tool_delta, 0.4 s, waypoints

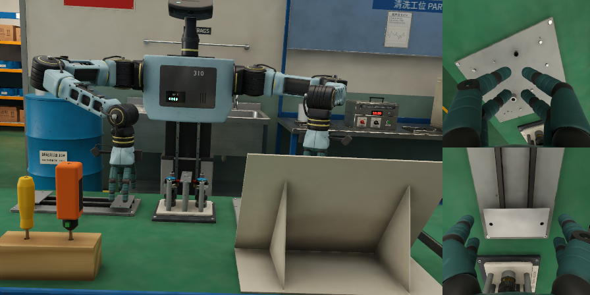R -268 370 1146, 0 100 0, -3 0 100, 112, tips 18 -64 131, 19 64 131, -19 64 131, -19 -64 131. L 274 290 1111, 0 100 0, -37 0 -93, 13, tips 18 15 132, 19 -15 131, -19 -15 131, -19 15 131. Base. Camera 415, 1 19 98, 100 -5 0

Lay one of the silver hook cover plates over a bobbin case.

R500501528500500500499t500500500m500500500r500500500 L500500500500500500499t500500500i500500499m500500500r500500500 B500500500
